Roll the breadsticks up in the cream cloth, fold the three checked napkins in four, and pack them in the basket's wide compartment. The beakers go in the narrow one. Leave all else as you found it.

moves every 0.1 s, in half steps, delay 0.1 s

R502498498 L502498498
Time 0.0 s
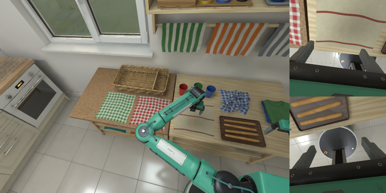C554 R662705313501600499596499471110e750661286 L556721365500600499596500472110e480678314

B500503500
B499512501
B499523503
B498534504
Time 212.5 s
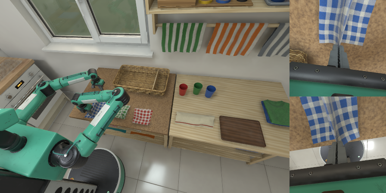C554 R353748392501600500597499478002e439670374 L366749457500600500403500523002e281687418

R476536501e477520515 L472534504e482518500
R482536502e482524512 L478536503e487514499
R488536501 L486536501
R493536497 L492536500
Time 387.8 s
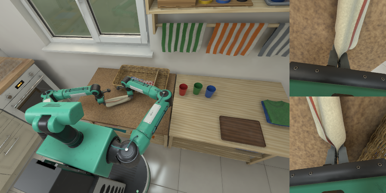C554 R441756433500600500477500597005e511686374 L378756419500600499522499403004e286700407

B500502501
hold
hold
hold
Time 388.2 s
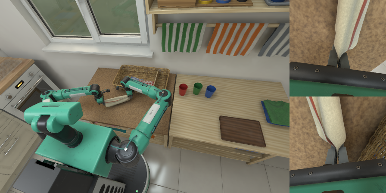C554 R440756433500600500477500597005e511686375 L377756419500600499523499403004e285700407

hold
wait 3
R502496498 L502496500
R503492497500502500500 L502492500500502500500
R505486495 L504486501
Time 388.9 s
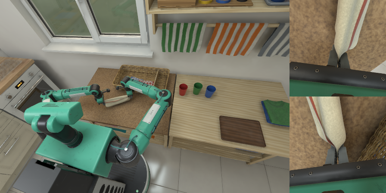C554 R440755433500600500477500597005e511686375 L377756420500600499522499403004e285700407

R507480492500504500500 L507480503500504500500
R510474492500506500500 L507474505500506500500
R512470491500506500500 L509470506500506500500
R517466492500508500500 L514466509500508500500
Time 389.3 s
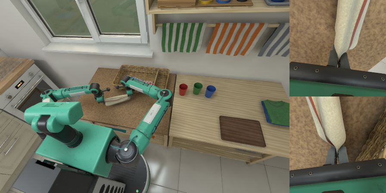C554 R442751432500600500481500598005e513683373 L378751421500600499519499402004e287698408

R521460491500510500500 L517460515500510500500
R524456489500512502500 L522456518502512502500
R528452490500516502500 L527452523502516502500
R535446491502518500500e524470480 L533446532502518500500
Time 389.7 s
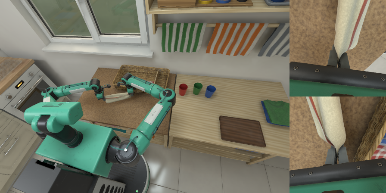C554 R447742431500600500490500599005e518679370 L382743425500600500510500401004e292694412

R541444489504520499500e528468478 L539444539504520499500
R542450495504522501500e526476478 L544450542506522501500
R541460501506520501500 L546458543506520501500
R541470512506518499500 L545470550506516499500
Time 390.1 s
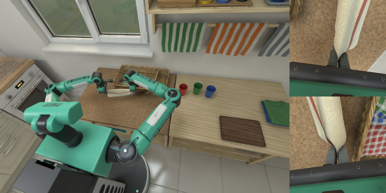C554 R455731430500600503505497600005e525673364 L391732434500600503494503400004e302689417

R541476520506516499500 L545478556508516498500
R541482530508514498500 L546482562510516498500
R543484538508514498500 L547484566510514498500e555484517
R540488543508512498500 L545488568510510498500e550486514
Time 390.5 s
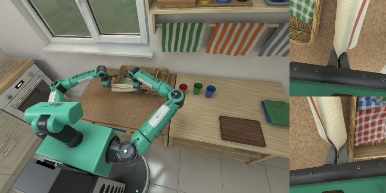C554 R465727435502600508517492598005e527672362 L401727447502600507482507402004e313686421

R535492548510508498500 L541492567510508498500e550490512
R529494551512506497500 L534496564512506497500
R528496553512504497500 L530496563512504497500
R526498556511502496500 L528498564511502496500
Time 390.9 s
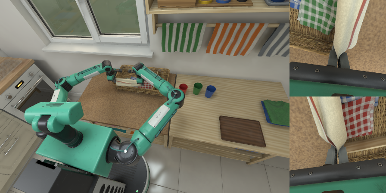C554 R473725447504599514523485596005e525672364 L410726462503599514477514404004e323684423

R523498559513502495500e478498519 L526498564513502495500
R523498560514502497500e478498519 L526500564514502497500
R523498560514502497500 L524500564514502497500
R521500559514502497500 L524500562513500495500
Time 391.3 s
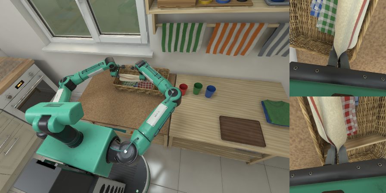C554 R478725460506597523524477594005e521672367 L416726477506597522475523406004e331684424

R519500561512500497500 L522502563513500495500
R520502563512500497500 L520504565512500497500
R520508565511500496500 L520508565512500497500e549498500
R520514565511500496500 L522514565513500495500e549498500
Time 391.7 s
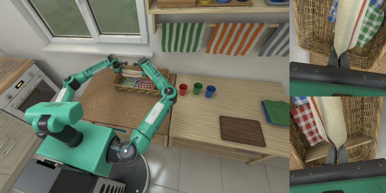C554 R483726474508595530524469592005e514674372 L421727492508595530476531408004e340684424

R518516564512500497500 L520516565511500496500e556510496
R516520558512500497500 L516520558510500498500e558514494
R512524548509500496500 L514526548508500498500e556512492
R510530537 L510530539508498498500
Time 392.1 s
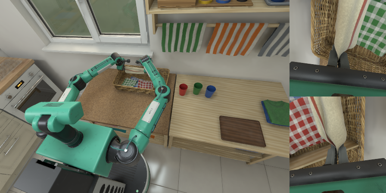C554 R488731488510592537523462589005e505678378 L425732506510593536476538411004e351685424

R508534529504500499500 L508534529
R505536522504500499500 L507538521504500499500
R503538516504500499500 L506538517
R503536512 L503536512
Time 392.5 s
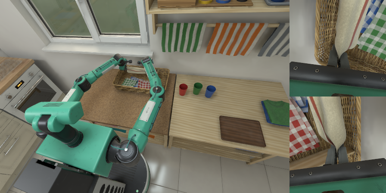C554 R490739495511591539523460589005e498684381 L428740513510592539476540412004e359689422

R502532508 L502532508502500500500
R499526504502500500500 L501526504
R498520502 L500520500
R500510500 L500512498
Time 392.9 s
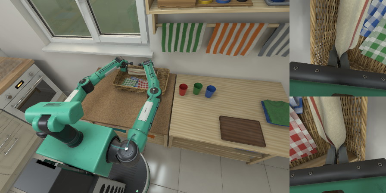C554 R490746498511591540523459588005e494688383 L428747515511591539477541412004e363692421

R499504496 L500506498
R497500497
hold
hold
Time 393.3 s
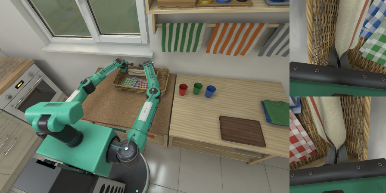C554 R490748498511591540523459588005e493688383 L428749515511591540477541412004e364692420

hold
R499502494 L499500496
R499508496 L499506496
R500514498 L499516496
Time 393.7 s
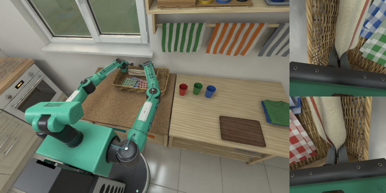C554 R490749498511591540523459588005e493689383 L428750516511591540477541412004e365692420

R498520498 L500520498
R500522498 L500522498
R499522496 L499522496
R499522496 L499524494
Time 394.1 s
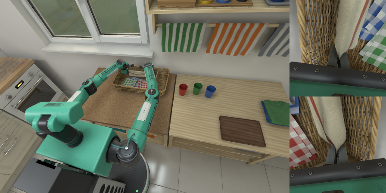C554 R490754499511591540523459588005e490692384 L429755516511591539477541412004e368695419

R499522496 L497522497
R497514497 L497516497
R499508494 L499510494
R499504494
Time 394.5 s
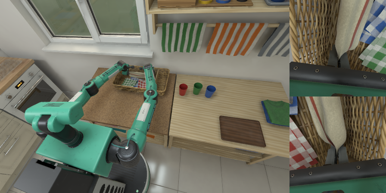C554 R491758499511591540523458588005e488694384 L429758517511591540477541412004e370696418

L498506492500500500500
hold
R497502495
hold
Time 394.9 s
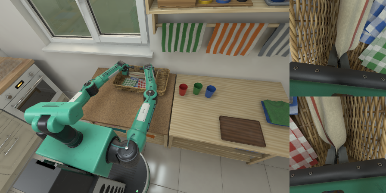C554 R491758499511591540523458588005e488694384 L429759516511591540477541412004e370697418

hold
R499500496500500500510 L497502495500500502510
R501496496500500500516 L495500495500500502518
R505494493 L493498495
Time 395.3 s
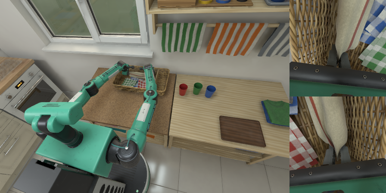C554 R491759499511591540523458588021e488694384 L429759516511591540477541412022e370697418

R506490491500500500509 L489490496500500500508
R508490490 L487488495
R508490490500500500508 L485490495500500500508
R508492490 L487494497
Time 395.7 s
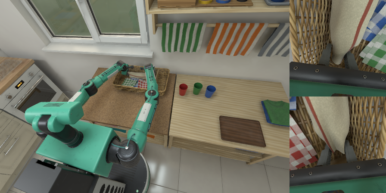C554 R493757498511591540523459588038e491694383 L426758517511591540477541412038e366697419

R509492492 L489492496
R505484493e497490503 L491484494
R498472490 L492474490
R497456484 L494458483e473480508
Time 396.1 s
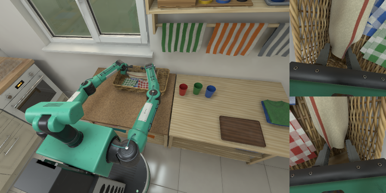C554 R494754497511591540523458588038e495691382 L425755516511591540477541412038e362696420

R495446477500500500507 L491444479500500500508
R492438471496500501500 L490438473496500501500
R489440468493500504520 L491442467492500502523
R486444464491500504500 L490444463490500502500
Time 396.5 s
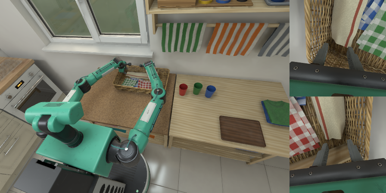C554 R492742492510592538523461589062e504684379 L423743511510592538477539411062e353690423

R484448463491500504516 L490446461491500504516
R484446463491500504500e513470495 L490446461491500504500
R486450464491502504506 L490450463490502502506
R490460473493500504500 L492462473492502502500
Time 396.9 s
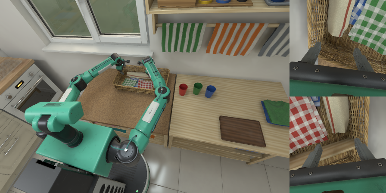C554 R489731484508595531525468591084e509677376 L421731503508595531475532409084e347684424

R494474483495500503500 L494474483
R496486491 L498486490496500501500
hold
hold
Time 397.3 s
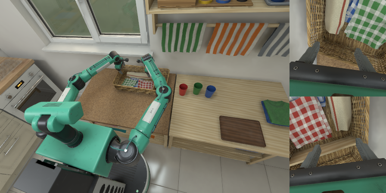C554 R488727482507595529525470592084e510676375 L421728501507596528475529408084e346683424

R500498498
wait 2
R497498497
hold
R498498498 L497498497
hold
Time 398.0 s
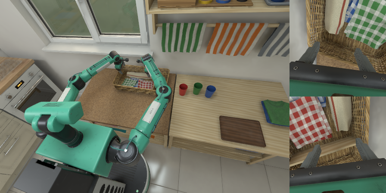C554 R488727482507595529525470592084e510676376 L421728501507596528475529408084e346683424

hold
hold
B500499504
B499494515
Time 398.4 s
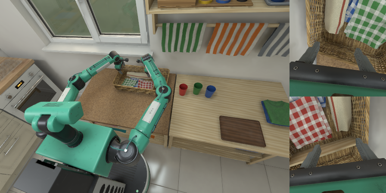C554 R488727482507595529525470592084e509676376 L420728501507596528475529408084e346683424

B497488530
B496482545
B496478556
B496475564
